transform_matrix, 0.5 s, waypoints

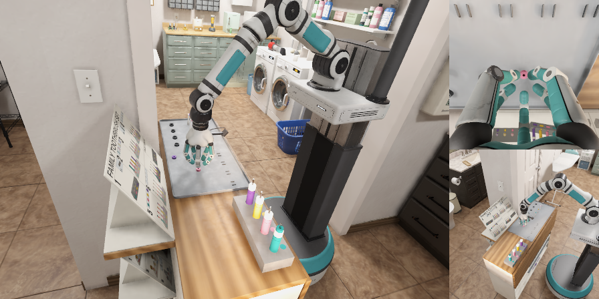R 646 61 55, 0 0 -100, 85 52 0, 33, tips 0 -25 147, 23 -8 147, 15 20 147, -14 20 147, -24 -8 147. Base. Camera 902 851 632, -35 -77 -53, -93 37 9
matrix: -0.519 0.855 0.000 0.646 0.855 0.519 0.001 0.061 0.001 0.001 -1.000 0.055; gripper: 0.033; thumb: 0.000 -0.025 0.147; index: 0.023 -0.008 0.147; middle: 0.015 0.020 0.147; ring: -0.014 0.020 0.147; little: -0.024 -0.008 0.147
base: 0.000 0.000 0.000

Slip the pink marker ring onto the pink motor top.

matrix: -0.519 0.855 0.000 0.647 0.855 0.519 0.001 0.061 0.001 0.000 -1.000 0.017; index: 0.024 -0.007 0.147; ring: -0.014 0.019 0.147; little: -0.024 -0.007 0.147
